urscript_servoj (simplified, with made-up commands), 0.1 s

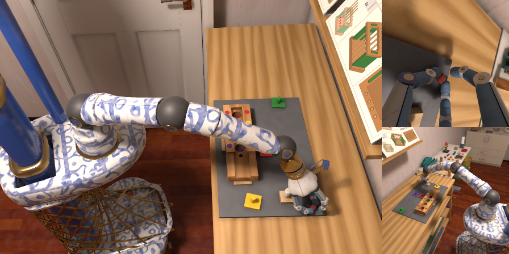R joints 41 66 18 53 -48 35 110, 665 -459 31, 33 -47 -82, -47 -83 29, 20, tips 0 -17 147, 16 9 147, -16 9 147. Torso joints 534. Base. Camera 203 -817 1093, 14 59 -79, 95 -31 -6
servoj([0.7140, 1.1480, 0.3120, 0.9283, -0.8338, 0.6188, 1.9207])
rq_move(220)
set_thumb([0.000, -0.017, 0.147])
set_index([0.016, 0.009, 0.147])
set_middle([-0.016, 0.009, 0.147])
set_torso([0.534])
set_base([0.000, 0.000, 0.0000])

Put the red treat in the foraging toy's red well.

rq_move(228)
set_thumb([0.000, -0.014, 0.146])
set_index([0.013, 0.007, 0.146])
set_middle([-0.012, 0.007, 0.146])
set_base([0.000, 0.000, -0.0001])
